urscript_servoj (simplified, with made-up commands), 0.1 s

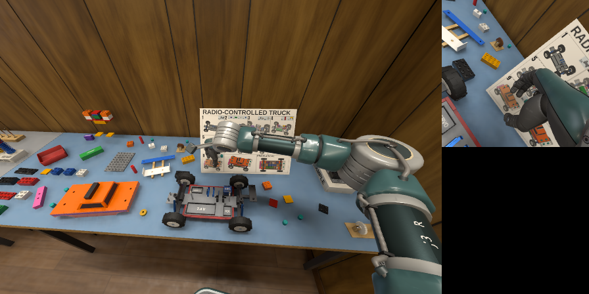R joints 90 17 -94 100 58 -63 58, 533 135 944, 0 1 -100, 84 55 1, 40, tips 14 19 124, 24 74 125, 6 74 125, -10 41 66, -21 39 59. Torso joints 666. Base. Camera 135 13 1394, 72 16 -67, 21 -98 0
servoj([1.5685, 0.3024, -1.6491, 1.7484, 1.0075, -1.0982, 1.0195])
rq_move(149)
set_thumb([0.014, 0.019, 0.124])
set_index([0.024, 0.074, 0.125])
set_middle([0.006, 0.074, 0.125])
set_ring([-0.010, 0.041, 0.066])
set_little([-0.021, 0.039, 0.059])
set_torso([0.666])
set_base([0.000, 0.000, 0.0000])

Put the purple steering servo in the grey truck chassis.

servoj([1.5685, 0.2969, -1.6496, 1.7438, 1.0083, -1.0993, 1.0188])
set_thumb([0.015, 0.020, 0.124])
set_little([-0.022, 0.039, 0.059])
set_base([0.002, 0.016, 0.0041])
